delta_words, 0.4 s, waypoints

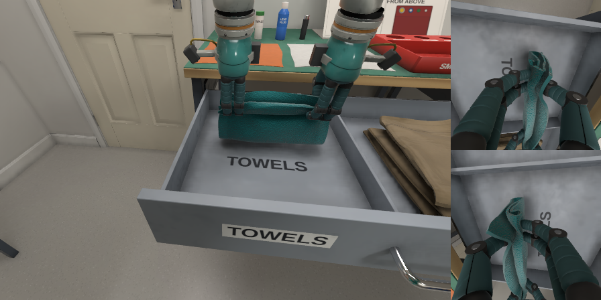R 185 209 361, 0 99 15, -10 15 -98, 5, tips 0 -25 145, 12 -1 144, -12 -3 145. L 17 209 378, 2 99 14, 8 -14 99, 6, tips 0 25 144, 12 1 145, -12 3 145. Base. Head 6 40. Camera 1040, 0 64 76, 100 0 0

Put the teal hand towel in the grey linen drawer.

R down 33 near 5 tipaway 0 close 5t500527489i500485491m500484491 L down 34 near 5 tipaway 0 close 6t500476491i500515491m500516490 B500500500
